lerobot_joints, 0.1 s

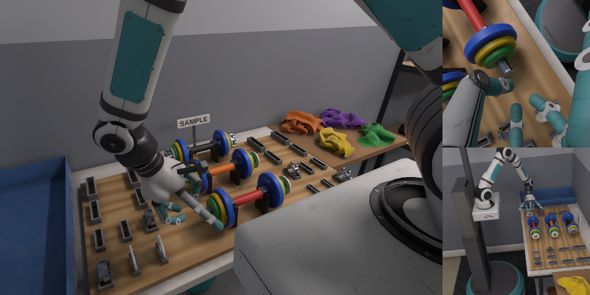R joints -38 38 115 -28 48 -29, 428 182 139, 0 -44 -90, -1 90 -44, 31, tips 0 -18 143, 112 -36 130, 16 22 145, -14 20 144, -109 -36 133. Torso joints 777. Base. Camera -9 324 561, 76 -41 -50, -46 -89 1
{"j1.pos": -38.5, "j2.pos": 37.9, "j3.pos": 114.8, "j4.pos": -27.9, "j5.pos": 47.7, "j6.pos": -29.3, "grip.pos": 19, "thumb_x.pos": 0.0, "thumb_y.pos": -18.3, "thumb_z.pos": 143.3, "index_x.pos": 112.2, "index_y.pos": -36.2, "index_z.pos": 129.9, "middle_x.pos": 15.9, "middle_y.pos": 22.0, "middle_z.pos": 144.5, "ring_x.pos": -14.3, "ring_y.pos": 20.0, "ring_z.pos": 144.4, "little_x.pos": -108.8, "little_y.pos": -35.6, "little_z.pos": 132.8, "t1.pos": 776.9, "forward.pos": 0.0, "left.pos": 0.0, "turn_left.pos": 0.0}

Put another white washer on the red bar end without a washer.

{"j1.pos": -37.2, "j2.pos": 35.0, "j3.pos": 117.4, "j4.pos": -16.8, "j5.pos": 36.4, "j6.pos": -38.8, "grip.pos": 21, "thumb_x.pos": 0.0, "thumb_y.pos": -20.9, "thumb_z.pos": 146.5, "index_x.pos": 112.8, "index_y.pos": -36.4, "index_z.pos": 128.3, "middle_x.pos": 14.9, "middle_y.pos": 21.0, "middle_z.pos": 146.5, "ring_x.pos": -15.0, "ring_y.pos": 20.7, "ring_z.pos": 146.6, "little_x.pos": -112.9, "little_y.pos": -37.1, "little_z.pos": 129.1, "t1.pos": 776.8, "forward.pos": 0.0, "left.pos": -0.1, "turn_left.pos": 0.0}
